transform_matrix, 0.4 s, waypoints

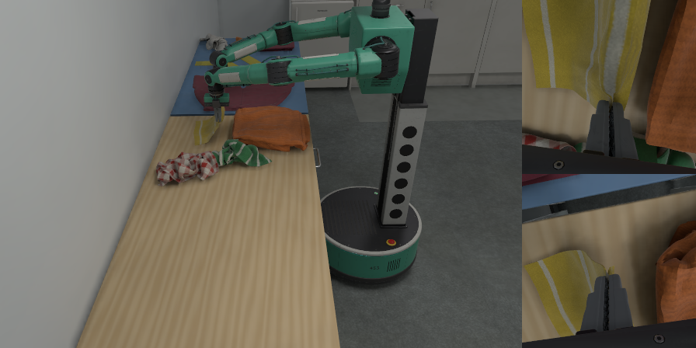R 762 -165 903, -1 1 -100, -100 1 1, 2. L 761 41 903, 1 0 -100, -100 0 -1, 2. Base. Camera 492 1950 1896, 3 -82 -57, -100 -2 -3
right matrix: -0.005 -1.000 -0.007 0.762 -1.000 0.005 0.013 -0.165 -0.013 0.007 -1.000 0.903; gripper: 0.002
left matrix: 0.001 -1.000 0.007 0.761 -1.000 -0.001 -0.004 0.041 0.004 -0.007 -1.000 0.903; gripper: 0.002
base: 0.000 0.000 0.000

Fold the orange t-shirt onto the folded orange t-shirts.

right matrix: -0.007 -1.000 -0.008 0.765 -1.000 0.007 0.014 -0.165 -0.014 0.008 -1.000 0.975; gripper: 0.000
left matrix: 0.001 -1.000 0.006 0.765 -1.000 -0.001 -0.003 0.040 0.003 -0.005 -1.000 0.975; gripper: 0.000
